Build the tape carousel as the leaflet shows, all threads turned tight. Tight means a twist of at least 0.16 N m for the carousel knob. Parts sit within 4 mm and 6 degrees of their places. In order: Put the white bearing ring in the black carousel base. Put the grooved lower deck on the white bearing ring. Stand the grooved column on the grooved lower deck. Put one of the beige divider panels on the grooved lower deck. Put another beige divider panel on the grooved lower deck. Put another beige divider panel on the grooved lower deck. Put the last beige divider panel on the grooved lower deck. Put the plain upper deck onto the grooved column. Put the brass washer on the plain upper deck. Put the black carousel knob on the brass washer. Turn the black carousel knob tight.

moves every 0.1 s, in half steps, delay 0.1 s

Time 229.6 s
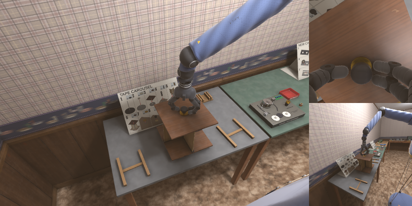C543 R524687430499600500599501489046t500465658i515533660m485533660e610532411

R498498497500394500500e463466473
R499498498501396502500
R498498497503394500500
R498496497502394499500e453470467
R499496498500404500500
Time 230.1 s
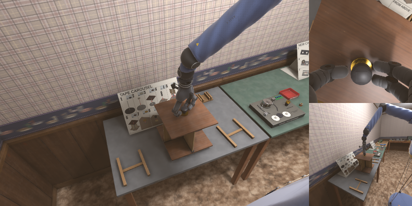C543 R524688429499600500564500577046t500465658i515533660m485533660e600521404

R499498498500442500500
hold
hold
Rt500499501i500499500m500499500
Rt500503501i500495500m500495500
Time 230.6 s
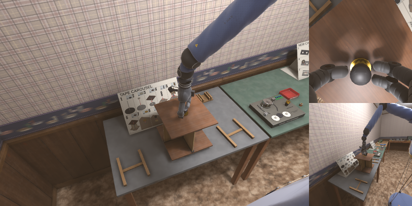C543 R524688430499600500534500594046t500465658i515533660m485533660e594517399

Rt500503500
Ri500495500m500495500
Rt500506500i500495500m500495500
Rt500505500i500495500m500495500
Ri500495500m500495500
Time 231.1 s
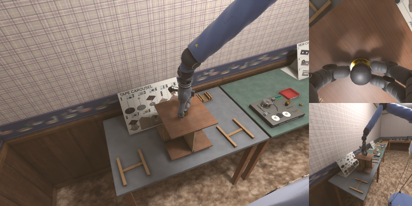C543 R524687430499600500534500594034t500470659i515527660m485527661e594517399

Rt500498500i500495500m500500499
Ri500495500
Rt500502498i500499499m500497498
Rt500507497i500497498m500494498
Rt500509496i500494496m500491497
Rt500506498i500495498m500494498
R499496496500528500500t500506498i500495498m500493498
R499496496500570500500
